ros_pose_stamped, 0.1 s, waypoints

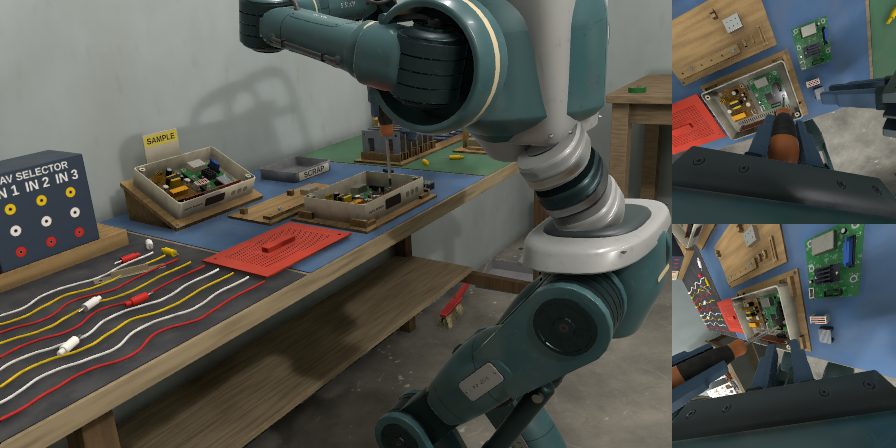R 345 -184 117, 0 67 -74, 0 -74 -67, 19. L 348 -97 180, -1 0 -100, -55 -83 1, 29. Base. Camera -393 971 376, 61 -73 -31, -78 -62 -8
right_pose: {position: {x: 0.3446, y: -0.1835, z: 0.1174}, orientation: {x: -0.934, y: 0.001, z: 0.003, w: 0.357}}
right_gripper: {position: 0.0190}
left_pose: {position: {x: 0.3475, y: -0.0966, z: 0.1799}, orientation: {x: 0.957, y: -0.289, z: -0.006, w: 0.002}}
left_gripper: {position: 0.0288}
base: {forward: 0.0000, left: 0.0000, turn_left: 0.000}

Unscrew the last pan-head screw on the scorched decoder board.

right_pose: {position: {x: 0.3440, y: -0.1828, z: 0.1167}, orientation: {x: -0.935, y: 0.000, z: 0.003, w: 0.356}}
left_pose: {position: {x: 0.3448, y: -0.0986, z: 0.1797}, orientation: {x: 0.714, y: -0.700, z: -0.003, w: 0.006}}
left_gripper: {position: 0.0000}
base: {forward: 0.0000, left: -0.0001, turn_left: 0.000}
